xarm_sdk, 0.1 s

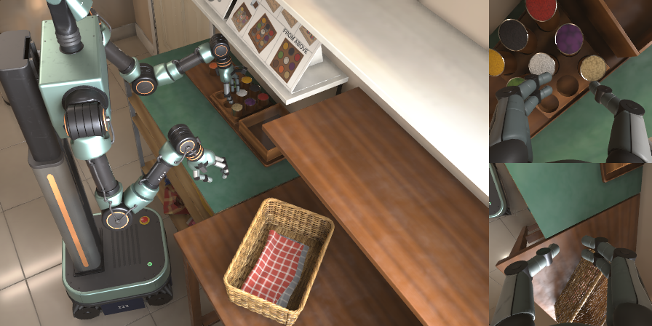R 428 -249 172, 43 7 -90, 90 0 43, 33, tips 0 -26 145, 12 25 147, -12 25 146. L 585 222 90, 20 -10 -97, -43 -90 0, 56, tips 0 37 145, 12 -36 147, -12 -36 146. Base. Camera 247 -1308 1484, 16 63 -76, 97 -22 3
right.set_servo_cartesian([427.8, -248.5, 172.5, 154.7, -3.7, 91.5])
right.set_gripper_position(225)
right.move_thumb(0.0, -25.9, 145.4)
right.move_index(11.5, 24.7, 146.6)
right.move_middle(-11.5, 24.5, 146.3)
left.set_servo_cartesian([585.0, 221.7, 90.3, -180.0, -13.0, -25.3])
left.set_gripper_position(379)
left.move_thumb(0.0, 37.3, 145.4)
left.move_index(11.5, -36.1, 146.8)
left.move_middle(-11.5, -36.0, 146.4)
base.move(0.0, 0.0, 0.0)

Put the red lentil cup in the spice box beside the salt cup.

right.set_servo_cartesian([427.8, -248.4, 172.5, 154.7, -3.6, 91.5])
right.set_gripper_position(226)
right.move_thumb(0.0, -26.0, 145.4)
right.move_index(11.5, 24.8, 146.5)
right.move_middle(-11.5, 24.6, 146.3)
left.set_servo_cartesian([581.2, 248.9, 90.8, -180.0, -12.9, -26.2])
left.set_gripper_position(383)
left.move_thumb(0.0, 37.7, 145.4)
left.move_middle(-11.5, -36.4, 146.4)
base.move(0.0, -0.1, 0.0)
